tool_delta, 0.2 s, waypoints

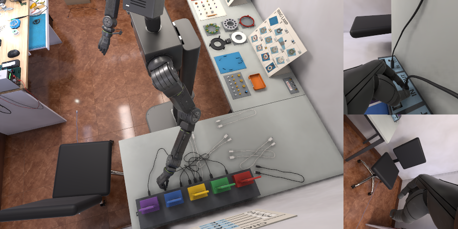R -463 1064 898, -43 90 4, -11 -1 -99, 15, tips 13 20 105, 13 59 105, 6 37 62, -8 34 55, -18 33 50. L -56 1281 41, 22 69 -69, 97 -6 25, 1, tips 15 -29 104, 14 -48 105, 6 -38 53, -9 -36 47, -18 -35 43. Base. Camera 2103, -1 93 38, 100 1 0

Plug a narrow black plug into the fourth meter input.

R500501500500500500500t500500500i500500500m500500499r500500500l500500499 L493501507500500503499t502469483i506531481m500500500r500500500l500500500 B500500500
